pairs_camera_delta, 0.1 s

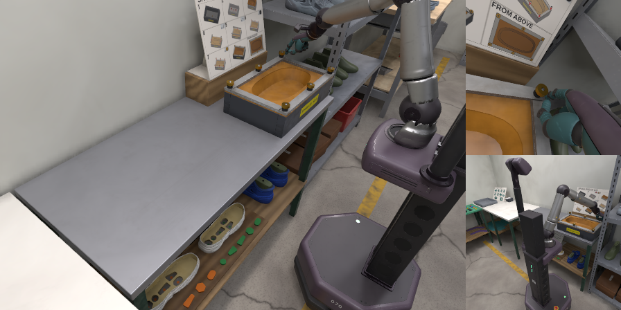R 282 -430 1414, -7 76 64, -40 -61 68, 0, tips 33 78 95, 25 116 119, 5 40 64, -10 38 58, -22 38 54. Base. Camera 1509, 7 -77 -64

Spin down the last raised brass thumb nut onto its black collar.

position x=-15 y=+6 z=-8 rotation rx=+0.0 ry=-0.2 rz=-0.3 thumb thumb_x=+0 thumb_y=+0 thumb_z=+0 index index_x=+1 index_y=-6 index_z=+2 middle middle_x=+0 middle_y=+0 middle_z=+0 ring ring_x=+0 ring_y=+0 ring_z=+1 little little_x=+0 little_y=+0 little_z=+0
